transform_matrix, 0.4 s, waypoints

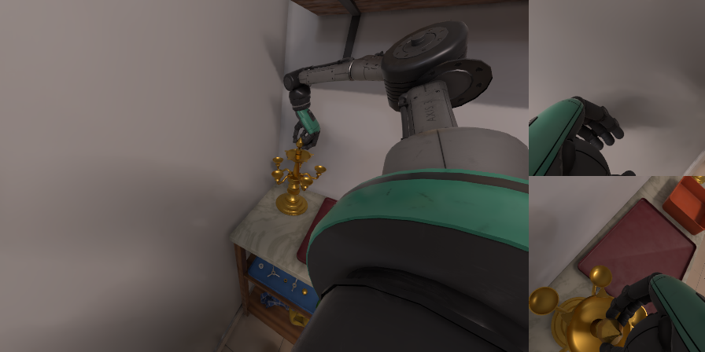R 405 -614 324, 34 3 -94, -89 -32 -33, 25, tips 15 25 124, 24 65 126, 6 64 125, -10 43 56, -22 42 51. L 268 230 -13, -3 4 -100, -100 5 3, 39, tips 15 -20 124, 21 -74 125, 4 -74 126, -12 -75 122, -28 -76 109. Base. Head -46 34. Camera 70 -64 605, 57 -59 -57, -72 -70 1
right matrix: 0.306 -0.888 0.345 0.405 -0.948 -0.317 0.027 -0.614 0.085 -0.335 -0.938 0.324; gripper: 0.025; thumb: 0.015 0.025 0.124; index: 0.024 0.065 0.126; middle: 0.006 0.064 0.125; ring: -0.010 0.043 0.056; little: -0.022 0.042 0.051
left matrix: -0.046 -0.998 -0.033 0.268 -0.998 0.045 0.044 0.230 -0.042 0.034 -0.999 -0.013; gripper: 0.039; thumb: 0.015 -0.020 0.124; index: 0.021 -0.074 0.125; middle: 0.004 -0.074 0.126; ring: -0.012 -0.075 0.122; little: -0.028 -0.076 0.109
base: 0.000 0.000 0.000
head: -0.799 0.595

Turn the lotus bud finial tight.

right matrix: 0.309 -0.887 0.344 0.406 -0.947 -0.319 0.029 -0.613 0.084 -0.335 -0.939 0.324; gripper: 0.030; thumb: 0.015 0.022 0.124; index: 0.023 0.068 0.126; middle: 0.006 0.067 0.126; ring: -0.011 0.042 0.056; little: -0.021 0.042 0.051
left matrix: -0.047 -0.998 -0.033 0.268 -0.998 0.045 0.043 0.230 -0.042 0.034 -0.999 -0.013; thumb: 0.015 -0.019 0.124; middle: 0.004 -0.074 0.125; little: -0.027 -0.077 0.109
